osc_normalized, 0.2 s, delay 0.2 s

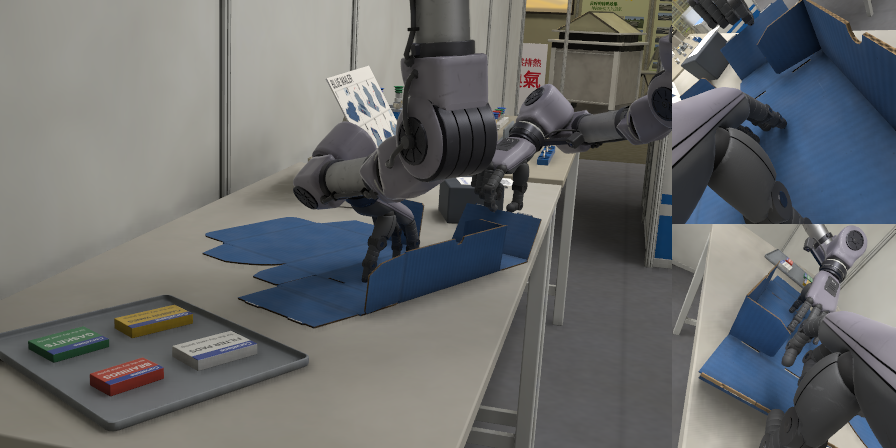R 373 -210 888, -4 18 -98, -21 96 19, 29, tips 16 16 108, 24 76 110, 5 44 74, -11 40 66, -27 38 59. L 330 41 833, 1 -1 -100, -36 93 -2, 96, tips 16 16 121, 26 -105 124, 5 -116 123, -16 -106 122, -40 -102 103. Base. Camera -809 824 1242, 83 -50 -24, -51 -86 3

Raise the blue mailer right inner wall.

[0.000, 0.000, 0.000, 0.000, 0.000, 0.000, 0.69, -0.001, 0.008, 0.002, 0.000, 0.000, 0.000, 0.000, 0.000, 0.000, 0.000, 0.000, 0.000, 0.000, 0.000, 0.000, 0.000, 0.000, 0.000, 0.000, 0.000, 0.000, -0.97, 0.000, 0.000, 0.000, 0.000, 0.000, 0.000, 0.000, 0.038, 0.003, 0.000, 0.000, 0.000, 0.000, 0.000, 0.000, 0.000, 0.000, 0.000]
